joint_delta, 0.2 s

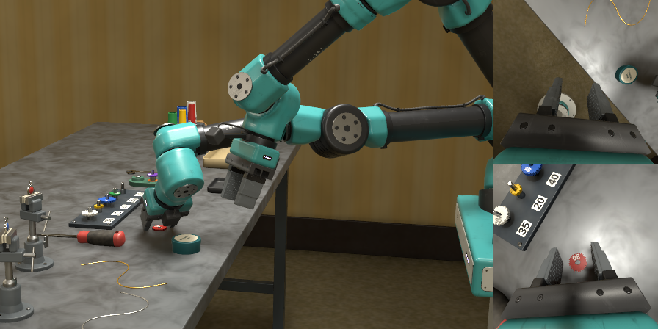R joints -26 93 14 115 -81 92, 812 111 22, 42 -59 -69, -82 -58 0, 49. L joints 11 27 104 127 -36 65, 591 350 149, 28 22 -93, 61 -79 0, 44. Camera 330 1778 550, 17 -96 -23, -98 -17 1

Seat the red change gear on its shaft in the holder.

R501499503499502502493
